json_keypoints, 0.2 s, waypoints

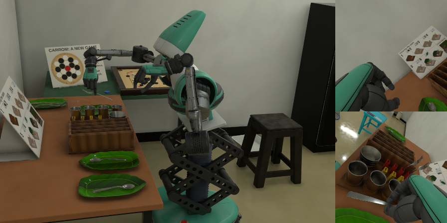R 520 -232 151, -7 3 -100, 13 99 2, 0, tips 15 38 125, 16 57 126, 7 44 69, -10 41 61, -21 40 55. L 370 330 350, 47 -9 -88, -87 14 -48, 8, tips 15 -30 125, 15 -63 126, 7 -44 74, -10 -40 66, -21 -39 59. Base. Camera 613 1767 816, -23 -90 -36, -97 23 4
{"right": {"points": [529.2, -235.0, 270.3, 519.0, -241.9, 150.5, 521.6, -222.1, 150.8], "thumb": [15.0, 37.8, 124.9], "index": [16.3, 56.7, 126.1], "middle": [6.5, 43.6, 68.9], "ring": [-9.8, 40.9, 61.1], "little": [-21.3, 40.0, 55.0]}, "left": {"points": [313.8, 340.1, 455.4, 357.7, 331.7, 343.2, 382.2, 327.7, 356.7], "thumb": [14.7, -30.1, 124.6], "index": [15.1, -63.3, 125.5], "middle": [6.7, -43.5, 73.9], "ring": [-10.2, -40.2, 66.2], "little": [-21.4, -39.2, 59.2]}, "base": [0.0, 0.0, 0.000]}

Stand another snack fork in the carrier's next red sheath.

{"right": {"points": [502.4, -185.1, 308.9, 520.1, -194.8, 190.2, 523.9, -175.1, 190.8], "thumb": [15.2, 44.0, 122.7], "index": [17.0, 50.7, 124.0], "middle": [6.5, 43.6, 68.7], "ring": [-9.9, 41.0, 61.1], "little": [-21.0, 40.0, 54.9]}, "left": {"points": [313.8, 340.0, 455.3, 357.7, 331.7, 343.0, 382.4, 327.6, 356.6], "thumb": [14.7, -30.3, 124.6], "index": [14.8, -64.0, 125.6], "middle": [6.6, -43.5, 74.0], "ring": [-10.2, -40.2, 65.9], "little": [-21.5, -39.6, 58.7]}, "base": [0.0, 0.1, 0.000]}
